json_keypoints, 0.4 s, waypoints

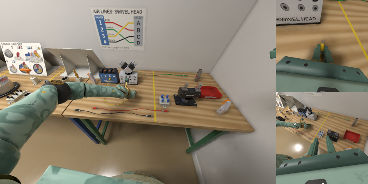R 428 -329 1335, 58 50 -65, 65 -76 0, 26. L 645 124 896, 70 -25 -67, -33 -94 1, 13. Base. Camera 127 12 1434, 70 10 -71, 14 -99 0
{"right": {"points": [358.2, -388.6, 1412.1, 413.2, -311.8, 1334.7, 442.7, -346.5, 1334.6]}, "left": {"points": [560.9, 153.5, 976.1, 639.2, 108.2, 895.6, 650.1, 139.1, 895.4]}, "base": [0.0, 0.0, 0.000]}

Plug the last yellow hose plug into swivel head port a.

{"right": {"points": [359.0, -388.9, 1412.0, 414.0, -312.0, 1334.6, 443.4, -346.7, 1334.5]}, "left": {"points": [561.9, 152.3, 985.9, 642.0, 112.9, 905.1, 648.6, 131.7, 904.9]}}
